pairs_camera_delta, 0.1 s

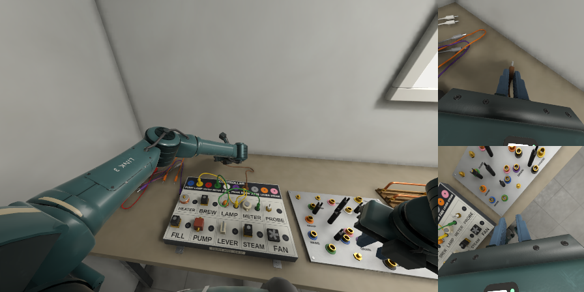R 324 213 309, 17 69 70, 73 39 -57, 22. L -9 50 755, -43 13 89, 88 -14 45, 11. Base. Head 20 34. Camera 537, 0 -83 -56

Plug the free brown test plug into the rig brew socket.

R: position x=+0 y=+0 z=+0 | L: position x=+10 y=-14 z=-36 rotation rx=-9.0 ry=+5.7 rz=+14.8 grip=-10 | base forward=+0 left=+0 turn_left=+0.0 | head pan=-0.2 tilt=+0.0
